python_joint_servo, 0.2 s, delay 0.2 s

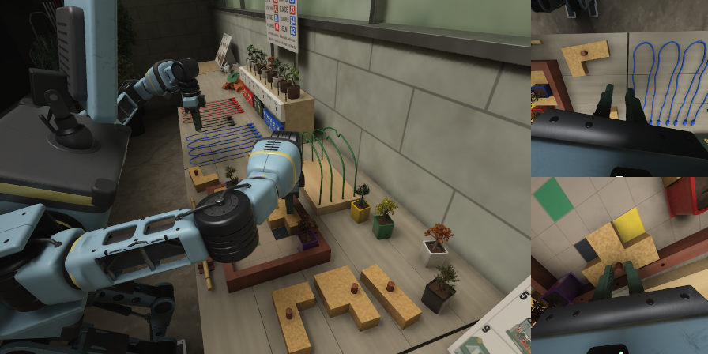R joints 126 14 -94 69 -85 89 -109, 604 -67 64, 1 0 -100, 27 96 0, 23. L joints 143 74 -88 117 107 -108 31, 407 375 190, 0 -1 -100, 26 97 -1, 23. Torso joints 355. Base. Camera 385 -657 601, 21 80 -56, 95 -30 -8
right.servo_j([2.199, 0.242, -1.643, 1.212, -1.479, 1.551, -1.897])
right.gripper.move(0.023)
left.servo_j([2.504, 1.290, -1.535, 2.034, 1.875, -1.881, 0.536])
left.gripper.move(0.023)
torso.move(0.355)
base.move(0.000, 0.000, 0.000)

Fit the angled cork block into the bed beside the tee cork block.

right.servo_j([2.227, 0.239, -1.628, 1.204, -1.461, 1.582, -1.901])
